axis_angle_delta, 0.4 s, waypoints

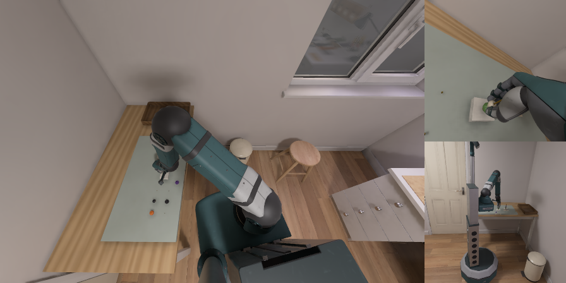R 396 385 80, 0 0 -100, 68 73 0, 10, tips 14 34 124, 24 58 126, 6 59 125. Base. Camera 10 159 892, 55 -11 -83, -20 -98 0

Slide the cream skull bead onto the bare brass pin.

gripper: 1.8; thumb: 0.1 -0.5 0.0; index: 0.0 0.5 0.0; middle: 0.0 0.4 0.0
base: 0.0 0.0 0.0
